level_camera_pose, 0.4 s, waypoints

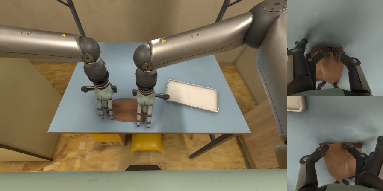R 13 555 322, 2 100 6, -13 6 -99, 34, tips 0 -27 145, 23 102 129, 0 25 147, -23 101 131. L -167 554 341, 1 100 0, 4 0 100, 0, tips 0 1 143, 23 -78 145, 0 -16 144, -23 -77 145. Base. Camera 576, 0 82 57, 100 0 0
R503639330502600506487506401034t500500500i500500500m500500500r500500500 L458639335501600500504500600000t500500500i500500500m500500500r500500500 B500500500

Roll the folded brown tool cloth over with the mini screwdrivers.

R503640331501600506487506401034r500503497 L458639335501600499505500600000t500478485i500499500m500533481r500499500 B500501500
